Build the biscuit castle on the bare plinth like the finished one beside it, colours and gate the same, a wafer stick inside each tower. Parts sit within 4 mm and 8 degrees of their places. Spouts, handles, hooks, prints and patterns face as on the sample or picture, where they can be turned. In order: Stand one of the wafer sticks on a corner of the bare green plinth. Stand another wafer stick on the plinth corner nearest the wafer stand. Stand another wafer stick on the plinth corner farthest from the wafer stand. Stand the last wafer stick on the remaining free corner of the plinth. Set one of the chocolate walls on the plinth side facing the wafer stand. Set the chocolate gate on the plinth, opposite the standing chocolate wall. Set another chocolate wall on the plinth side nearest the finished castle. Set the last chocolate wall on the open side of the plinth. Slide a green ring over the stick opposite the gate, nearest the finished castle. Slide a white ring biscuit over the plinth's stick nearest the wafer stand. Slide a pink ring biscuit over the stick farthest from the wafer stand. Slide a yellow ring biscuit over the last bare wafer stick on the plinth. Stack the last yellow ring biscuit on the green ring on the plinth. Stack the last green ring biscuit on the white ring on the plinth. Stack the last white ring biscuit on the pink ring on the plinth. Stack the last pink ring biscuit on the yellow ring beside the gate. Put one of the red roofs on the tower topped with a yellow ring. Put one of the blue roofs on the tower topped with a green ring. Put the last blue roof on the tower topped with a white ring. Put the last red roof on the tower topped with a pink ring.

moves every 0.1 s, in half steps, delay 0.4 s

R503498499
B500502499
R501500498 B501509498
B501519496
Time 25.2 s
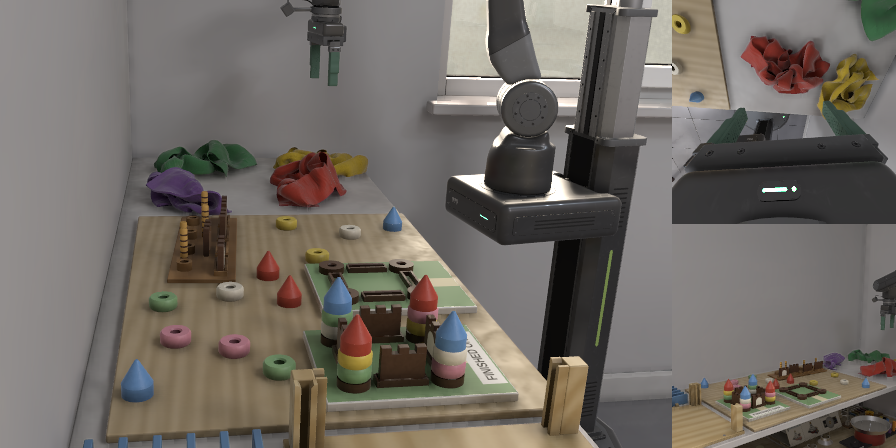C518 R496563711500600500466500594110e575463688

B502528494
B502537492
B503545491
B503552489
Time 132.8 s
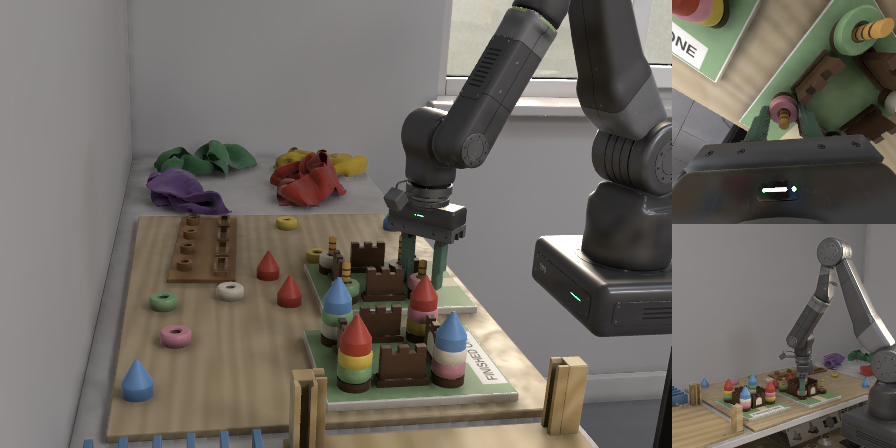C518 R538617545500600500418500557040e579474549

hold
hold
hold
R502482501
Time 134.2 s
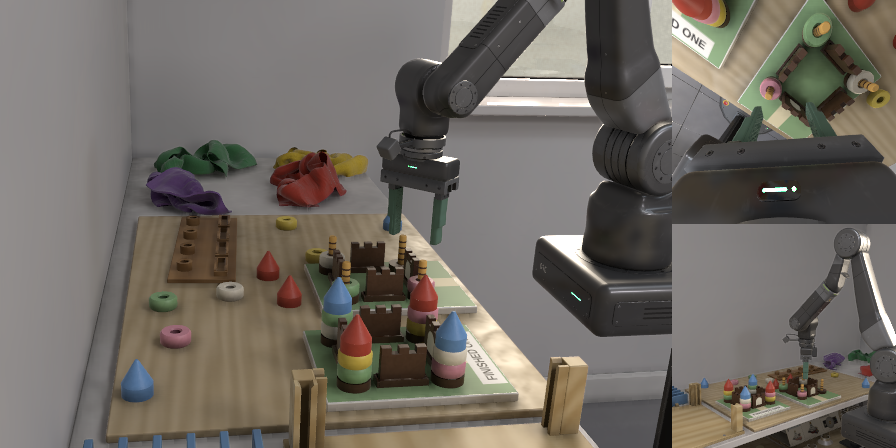C518 R534598553500600500418500557062e591467560

R444518589
R444518589
R444518589
R444518589
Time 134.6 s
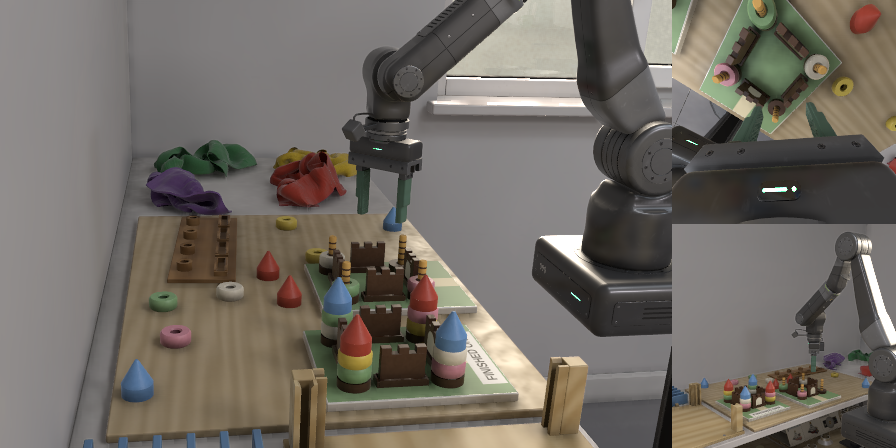C518 R521598572500600500418501557062e582469568

R444518589
R444516589
R446516590
R446518590
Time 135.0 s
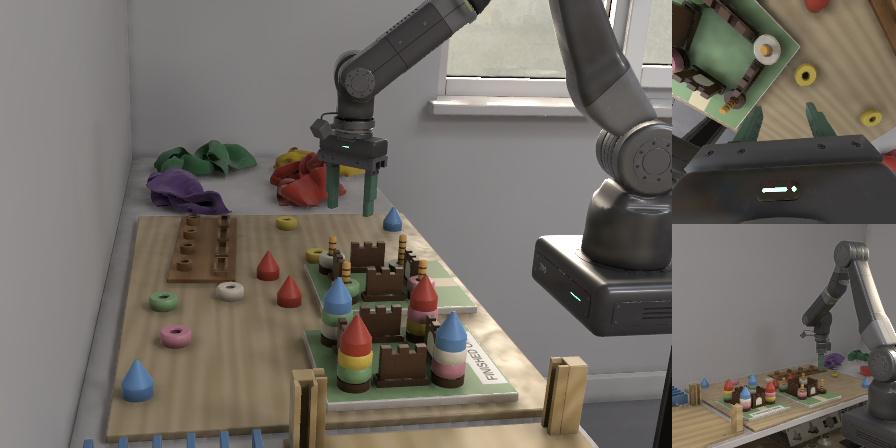C518 R509602591500600500418501557062e570475576

R445520587
R450522581
R454524571
R464524559
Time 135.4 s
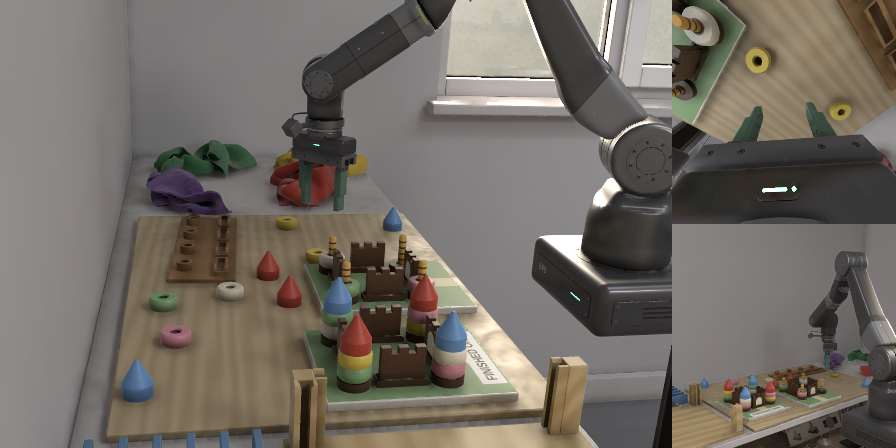C518 R498605608501600500418501557062e560484586

R474526543
R486526526
R492522512
R497510503
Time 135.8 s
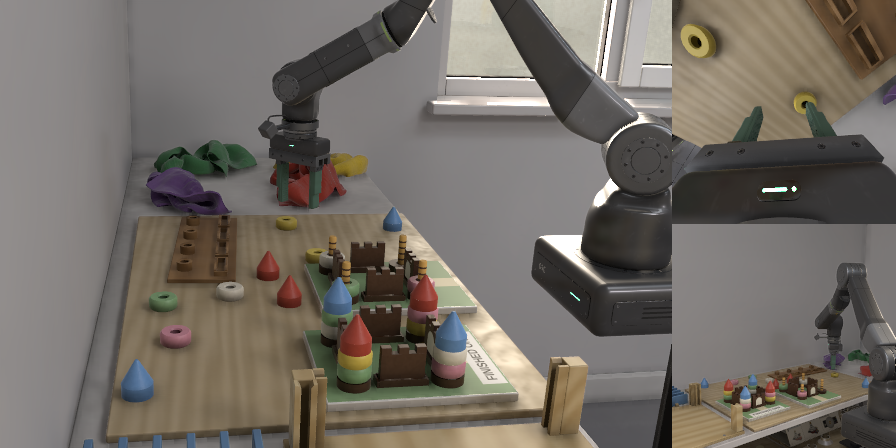C518 R486611628501600500418501557062e550494595

R501504498
hold
R503498497
hold
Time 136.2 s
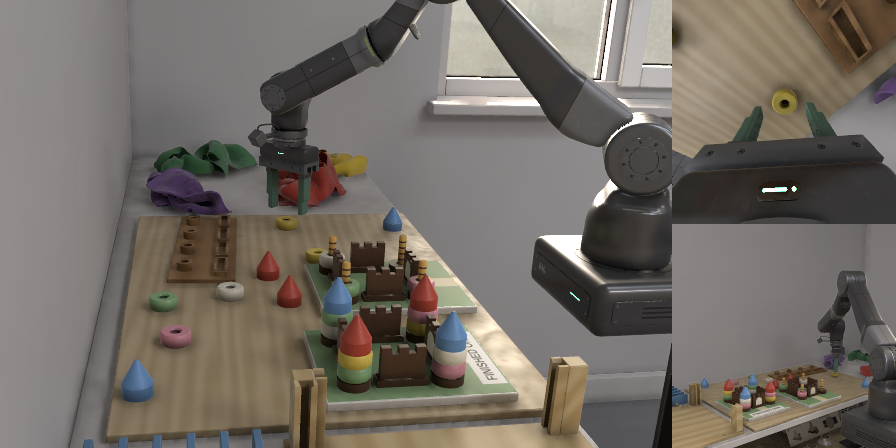C518 R481616635500600500418500557062e546501600

hold
R503496497
hold
hold
hold
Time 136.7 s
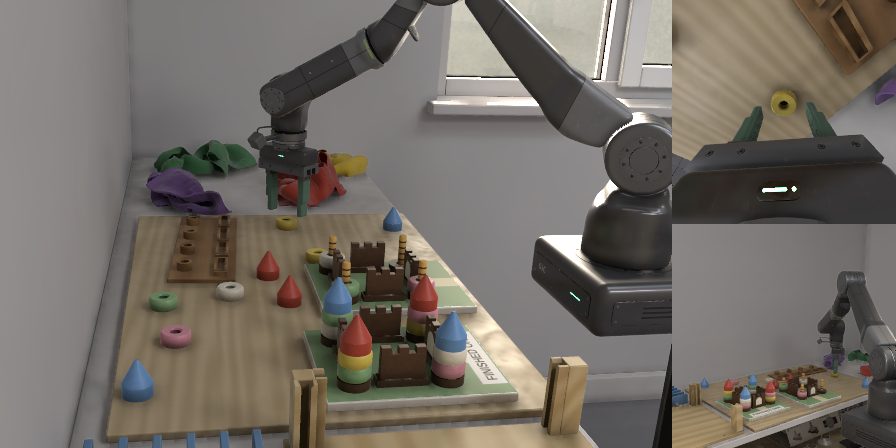C518 R481617635500600500418500557062e545501600

R503514499
R503530499
R503532499
R503524499
R503512499
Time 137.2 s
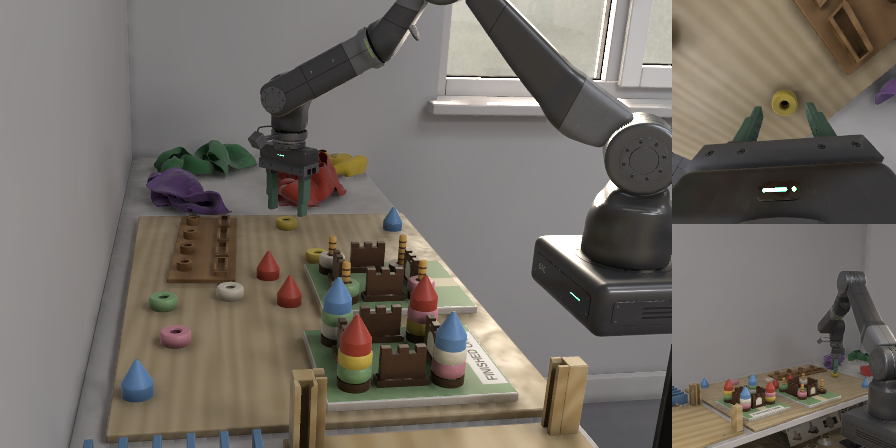C518 R481617634500600500418500557062e546501599

hold
hold
R503498499500500500477
hold
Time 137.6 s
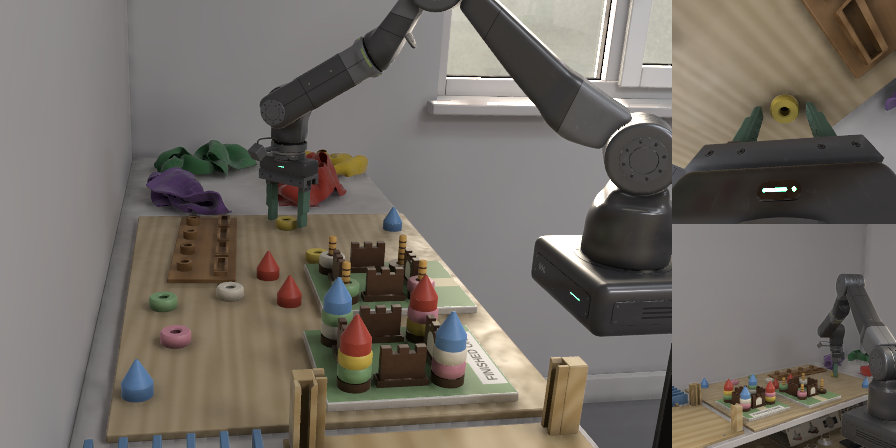C518 R482623634500600500418500557062e543504600

hold
hold
hold
hold
hold
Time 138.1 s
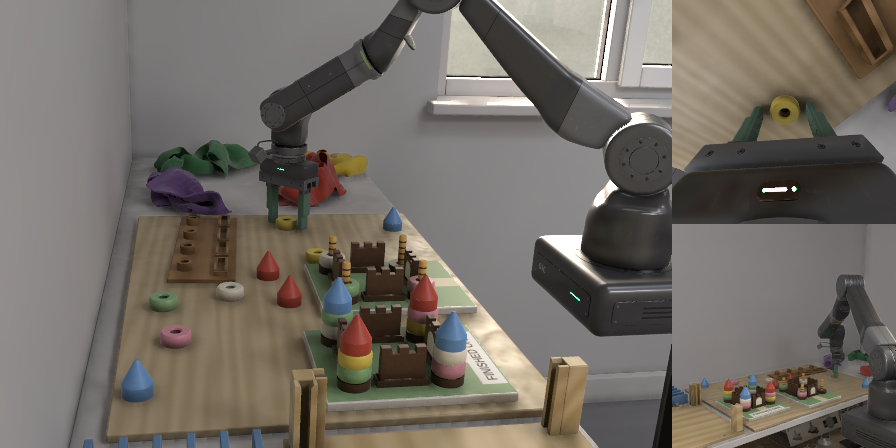C518 R482624634500600500418500557062e543504600

hold
R504480495
R509462489
R525446470
R545444450
R559450434
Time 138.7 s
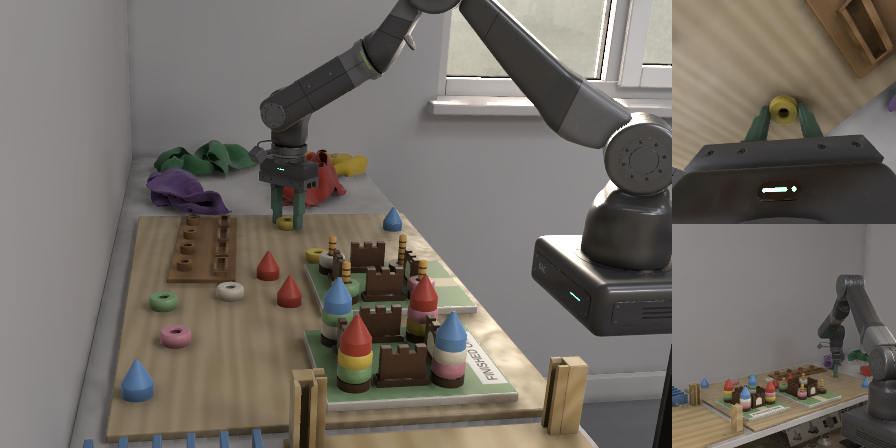C518 R482624635500600500418500557040e543504600

R566460427
R569468422
R570472420
R570476420
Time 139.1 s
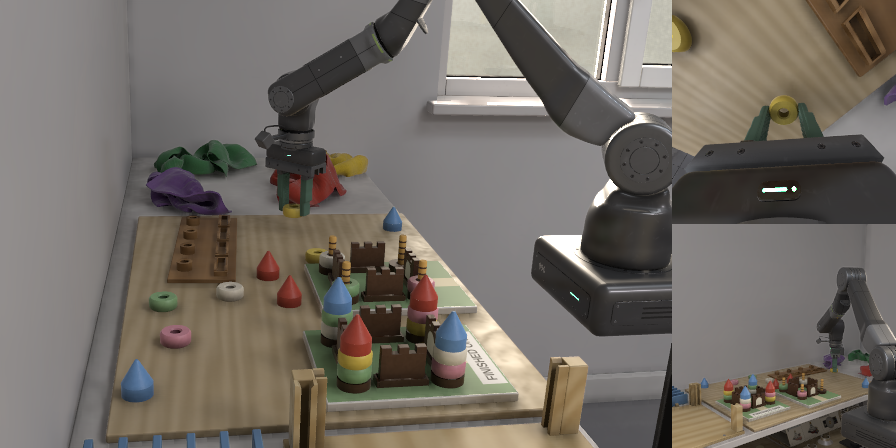C518 R486614629500600500418500557040e549495596

R570478420
R571478421
R571478421
R571478422
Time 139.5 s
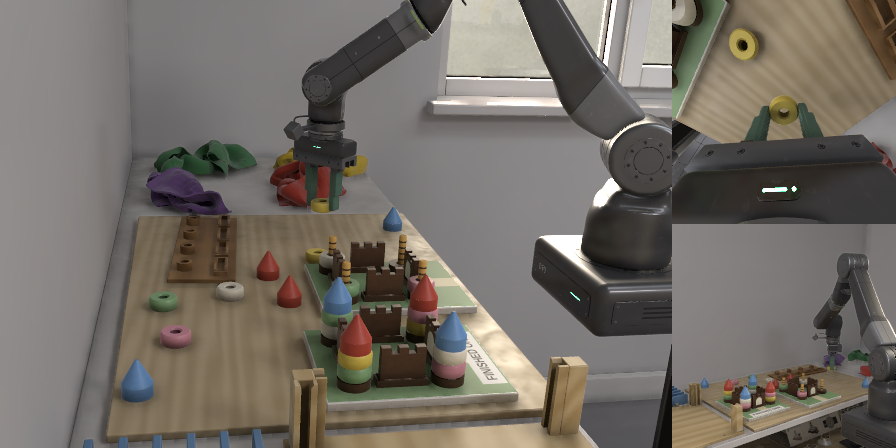C518 R500607613500600500418500557040e561483587

R569480421
R564486428
R558492436
R546500448
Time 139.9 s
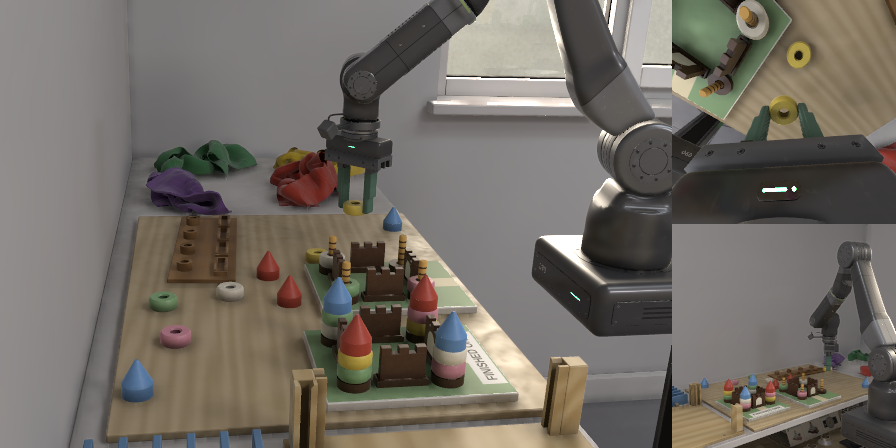C518 R515603596500600500418500557040e573474578

R535508461
R522516477
R511518490
R503512497
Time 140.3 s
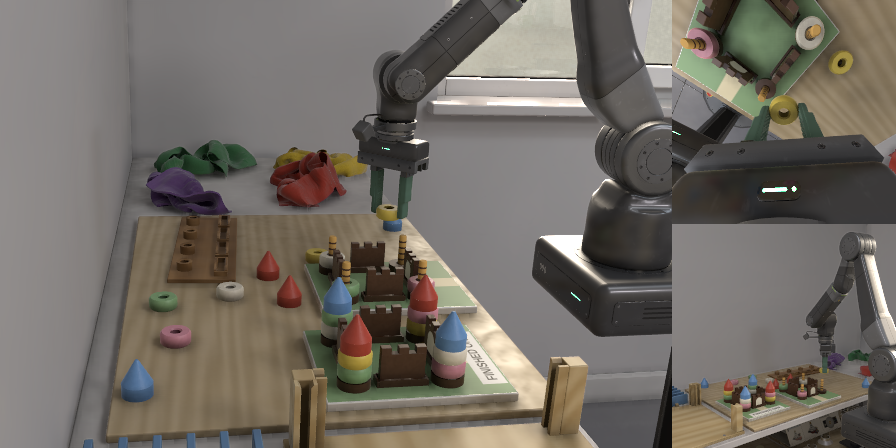C518 R528600581500600500418500557040e585468571

hold
hold
hold
hold
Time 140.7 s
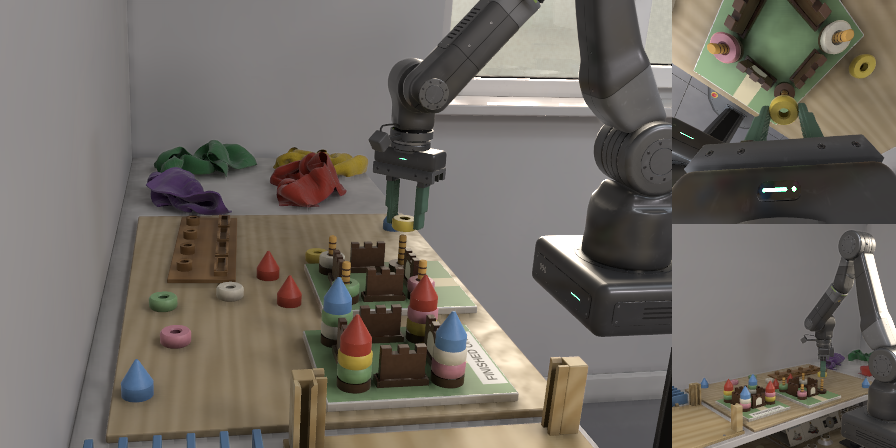C518 R534602575500600500418500557040e586468568

R502500501
hold
R501500503
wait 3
R500508500
R500518500
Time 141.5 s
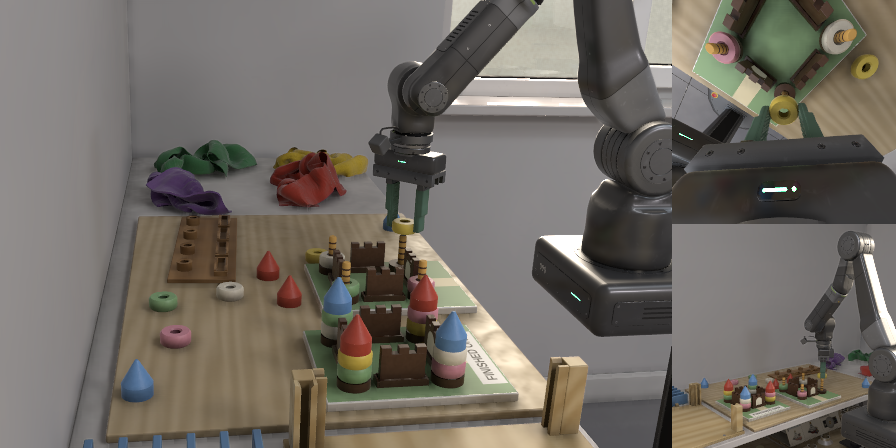C518 R533603575500600500418500557040e585468568

R502530501
R502538501
R502544501
R502546501
R502538501
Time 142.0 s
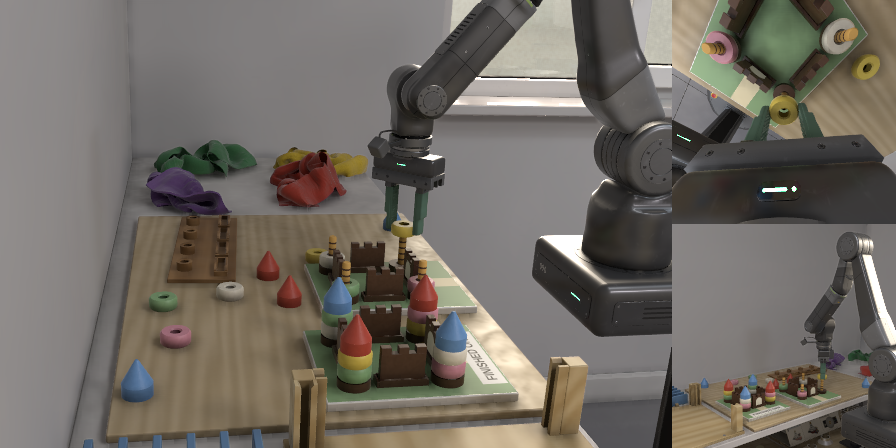C518 R533604575500600500418500557040e583469568

R503526499499500502512
R503512499
hold
hold
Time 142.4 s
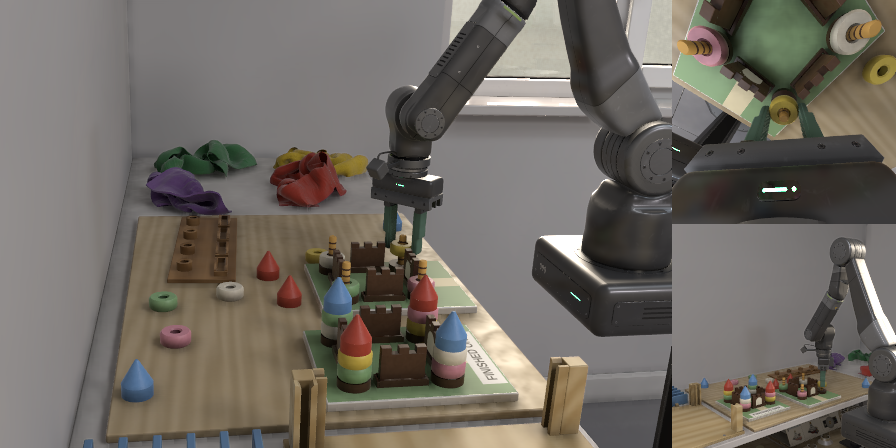C518 R533614575500600500418500557040e575473566

hold
hold
R500480500
R500456500500500500510
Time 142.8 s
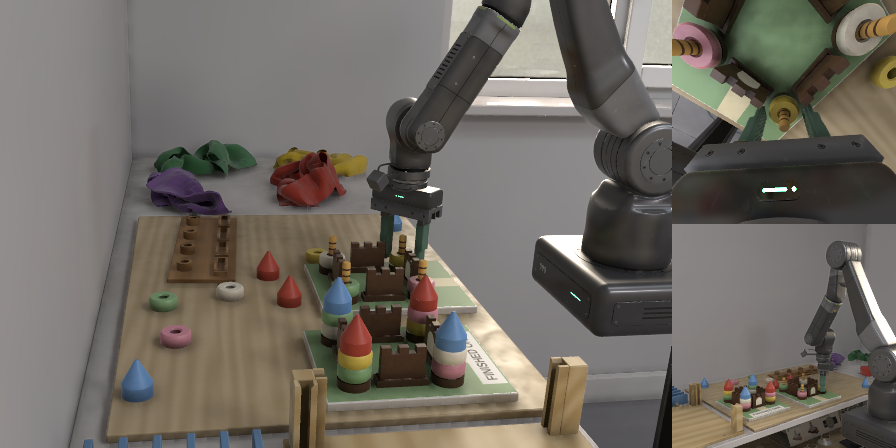C518 R533618575500600500418500557052e572475566

R497428503500496500500
R486414507500492500500
R454428519500488500500
R425458529500484500500
R409500535501482498500
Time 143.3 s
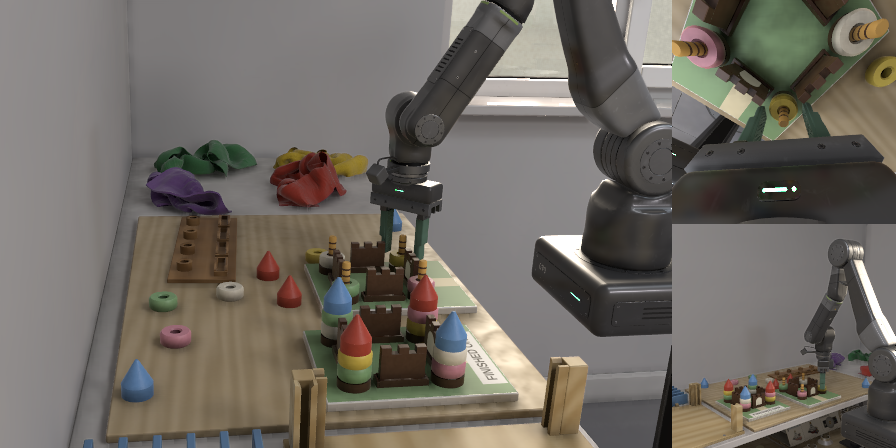C518 R533614575500600500418500557052e575473567

R406528536500482500500
R411544536502482501500
R419548533502484501500
R436550526499488502500
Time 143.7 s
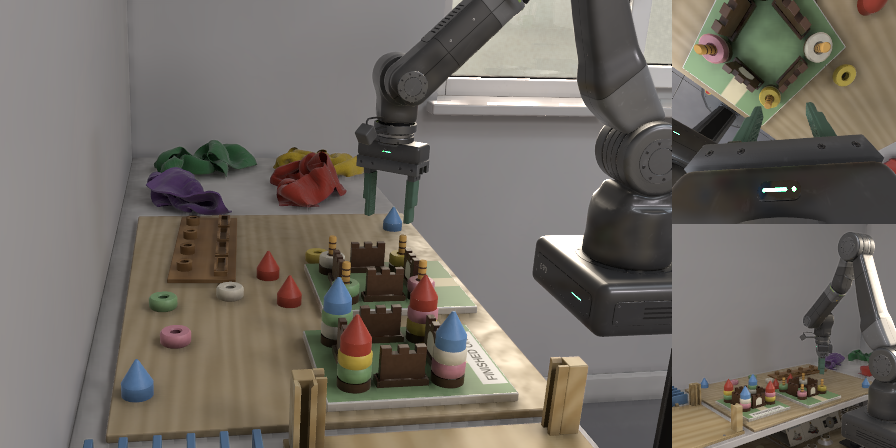C518 R524600579500600500413500550062e582469570

R451546520499490502500
R473538512
R487528505
R497514501
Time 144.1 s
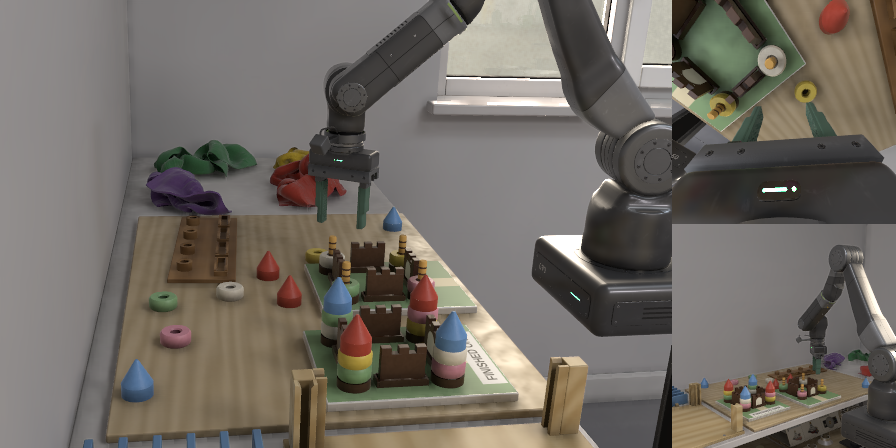C518 R505608586501600500408501538062e565479573

hold
R503500499
hold
hold
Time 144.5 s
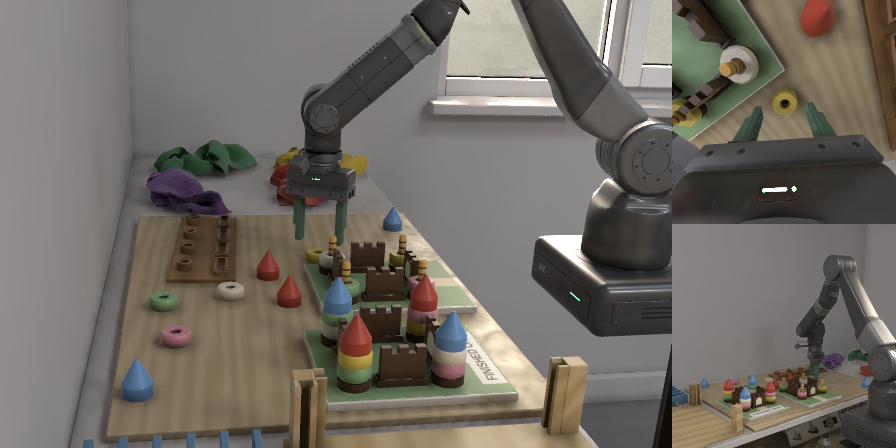C518 R498616589500600500406501534062e556487575

hold
R503514499
R502530501
R502534501
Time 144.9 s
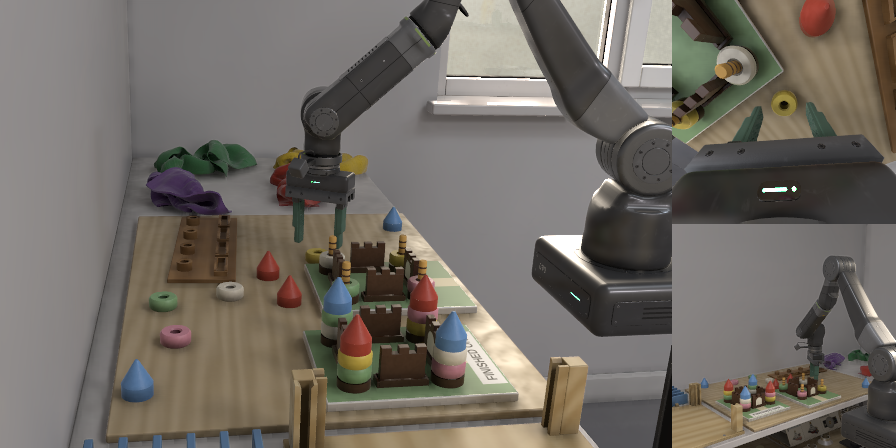C518 R497617589500600500406500534062e555487574

R502524501
R504512500
hold
hold
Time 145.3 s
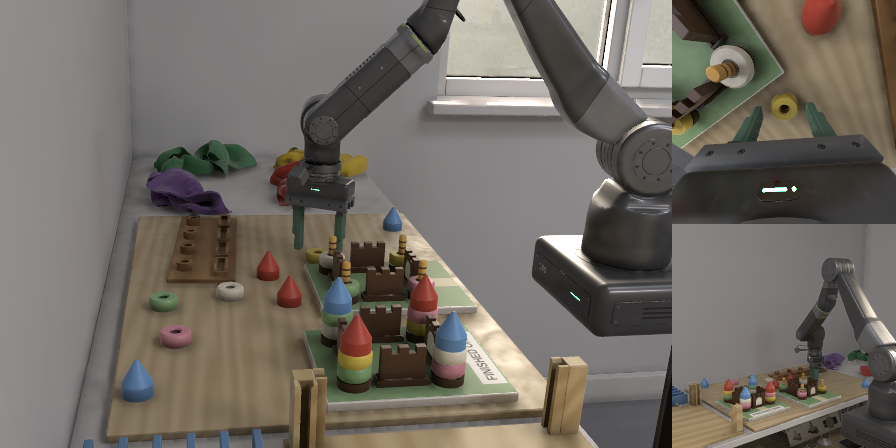C518 R497621589500600500406500534062e553489574

R500498500500498500477
hold
hold
R503498499
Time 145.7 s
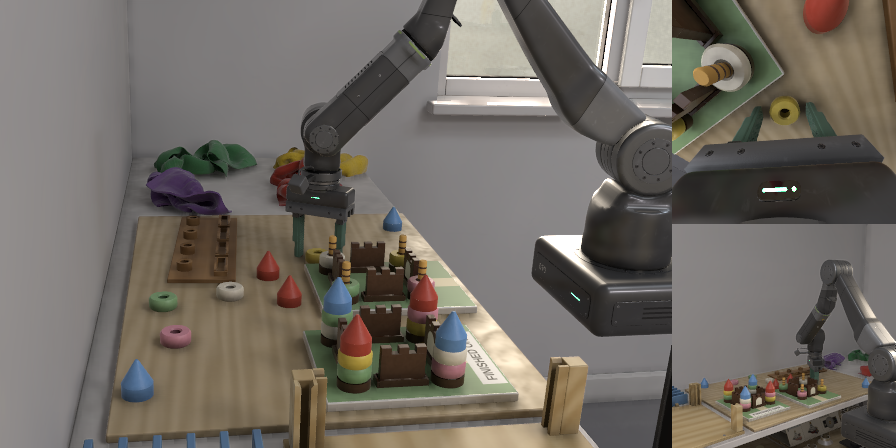C518 R498624589500600500406500534062e551491574

hold
hold
hold
R503480499500502500500
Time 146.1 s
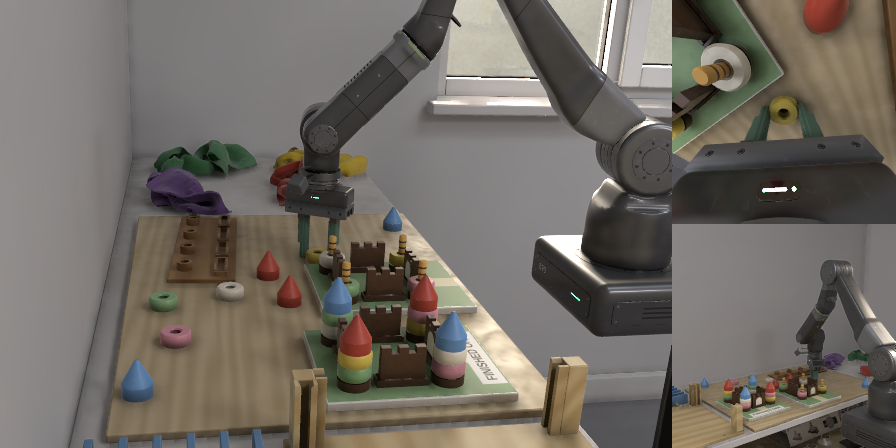C518 R498624589500600500406500533040e551491575

R502458496
R504430486500506500500
R507412475500510500500
R513410453500512500500
R518422431500514500500
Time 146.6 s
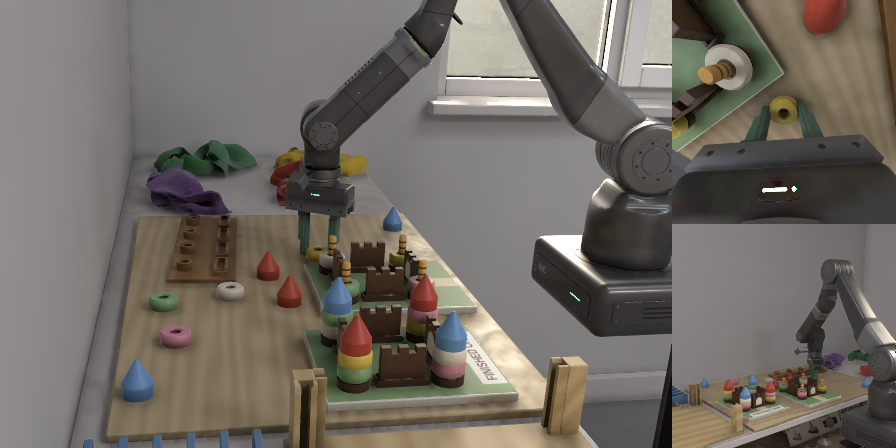C518 R498621589500600500406500534040e552490574

R523446411500514500500
R526466400500514500500
R527482393500514500500
R527494393500514500500
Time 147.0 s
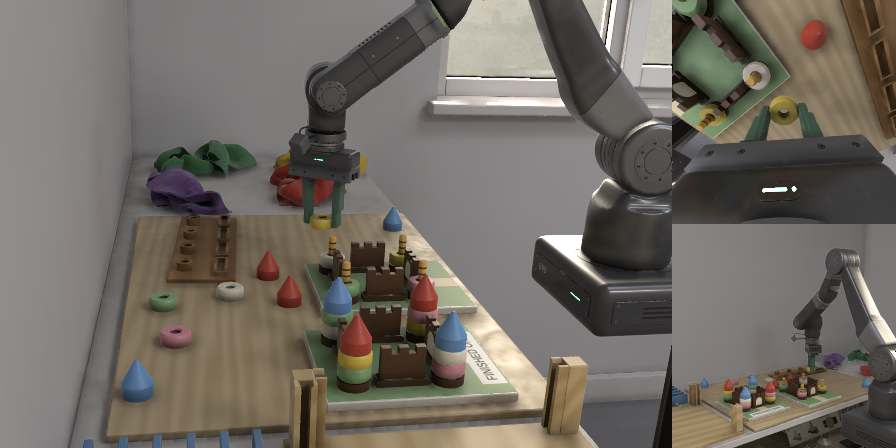C518 R499604582500600500409500541040e563481572

R525502402500512500500
R522508413498510499500
R519512430498508499500
R515516448498506499500
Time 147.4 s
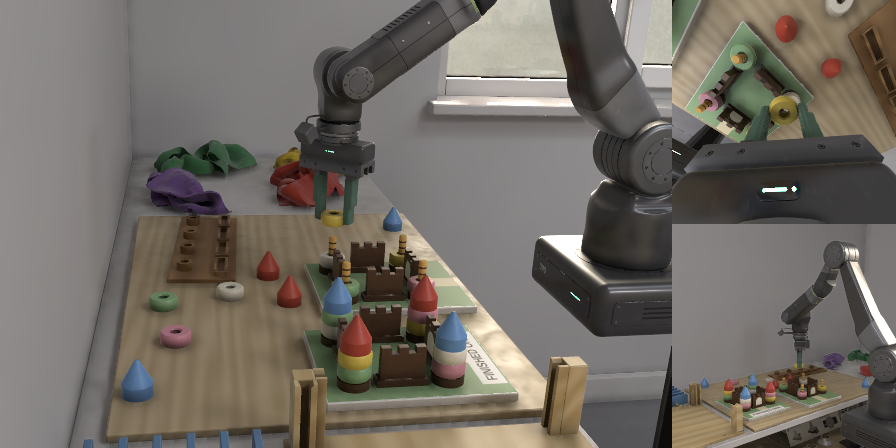C518 R504597560500600500414500550040e572476563

R510520469
R504522486
R502514496
hold
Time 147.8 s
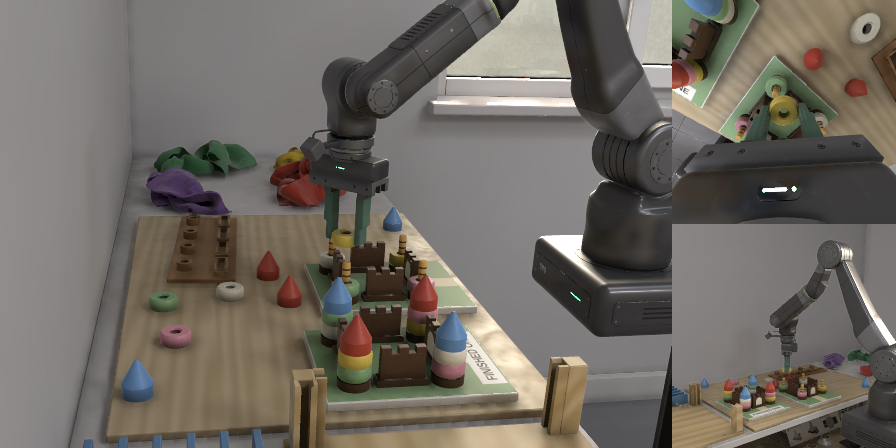C518 R508600543500600500417500556040e574476554

hold
hold
hold
R501508503
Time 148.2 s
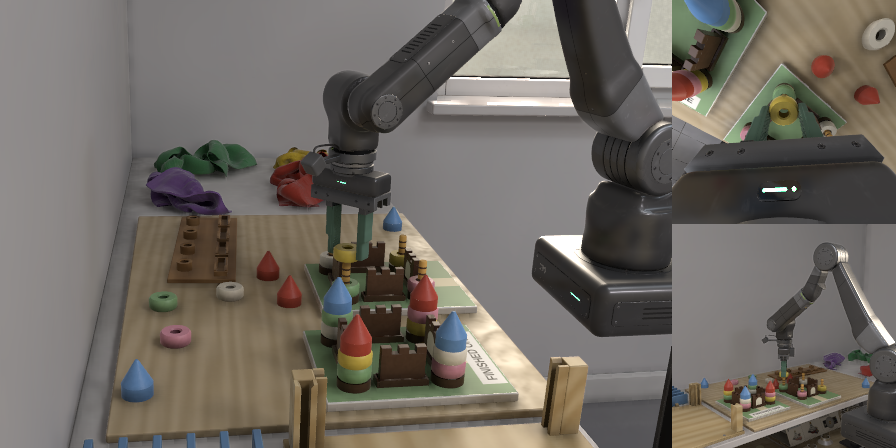C518 R509604540501600500418500557040e572478551

R503520503
R503532503
R502538501
R502534501
R502526501499500502512
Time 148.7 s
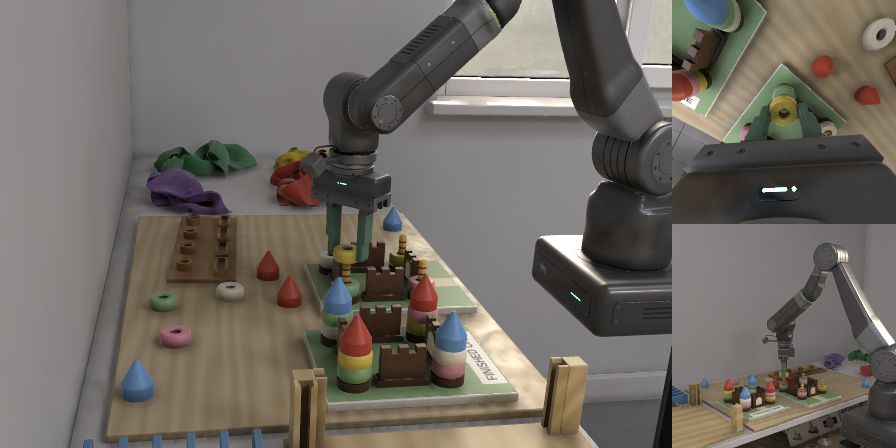C518 R509605540500600500418500557040e572478551

R502514501
hold
hold
hold
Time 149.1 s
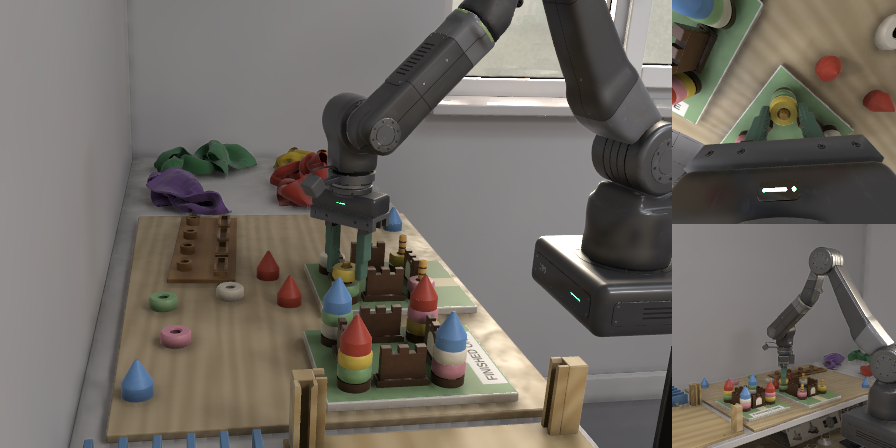C518 R509612540500600500418500557040e568481549

hold
hold
hold
R501480503
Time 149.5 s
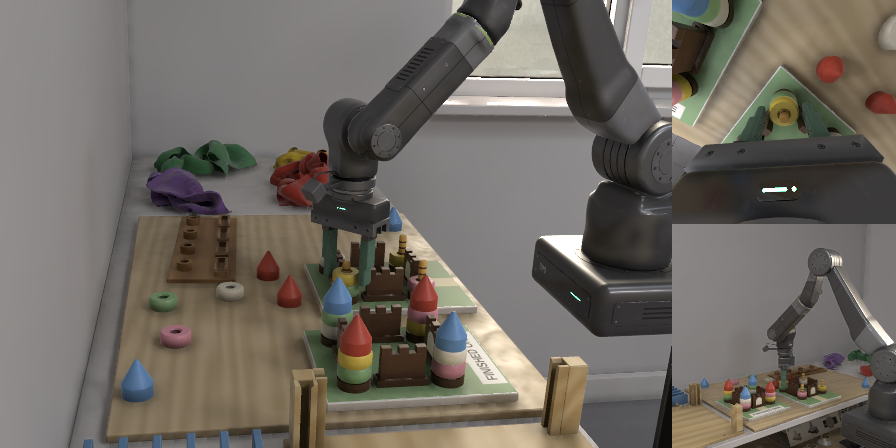C518 R509613540500600500418500557052e567482549

R497460501500500500510
R475442497
R449438496
R419458494
R403484491
R395504489
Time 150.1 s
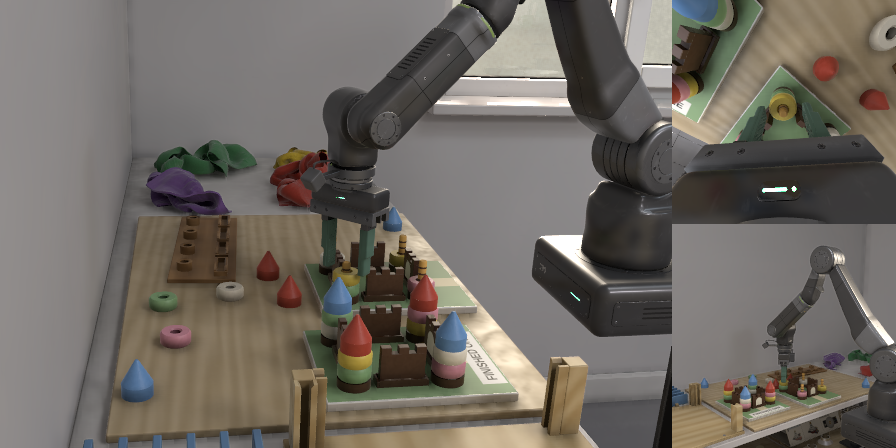C518 R508608540500600500418500557053e569480550

R395514489
R395518489
R395520489
R397522490
